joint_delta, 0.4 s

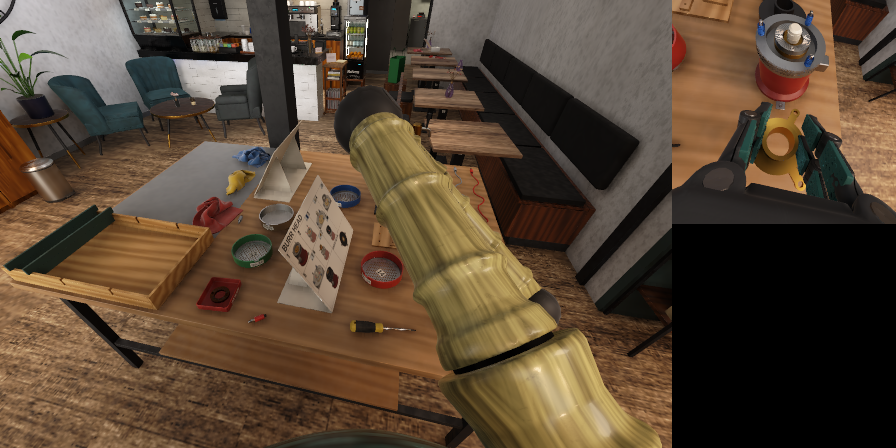R joints 108 -5 -49 141 -30 64 -120, 433 -566 147, 46 -36 -81, -62 -79 0, 42. Torso joints 760. Base. Head -16 40. Camera 132 -25 818, 74 -21 -64, -27 -96 0

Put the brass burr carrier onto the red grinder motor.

R598475448474395413560490 T499 B500500500 E500500
